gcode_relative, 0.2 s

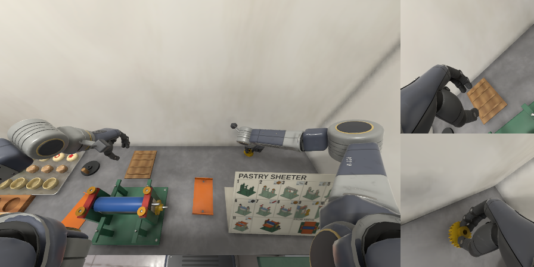R 553 -284 889, 0 0 -100, 50 -86 0, 16, tips 16 30 124, 25 61 125, 5 61 126, -9 40 59, -21 39 54. L 402 304 1102, 0 0 -100, -98 18 0, 40, tips 15 -19 125, 24 -75 126, 6 -75 125, -10 -40 66, -21 -39 60. Base. Head 0 48. Camera 112 1 1527, 67 0 -75, 0 -100 0

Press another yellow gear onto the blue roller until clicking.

T1 G91 G1 X-16.0 Y0.6 Z37.0 A0.2 B-0.1 C0.3 S0.6
T1 M100 (thumb) -0.3 1.3 -0.8
T1 M100 (middle) 0.4 -1.3 -0.3
T1 M100 (ring) 0.0 0.4 -1.2
T1 M100 (little) -0.2 0.5 -1.0
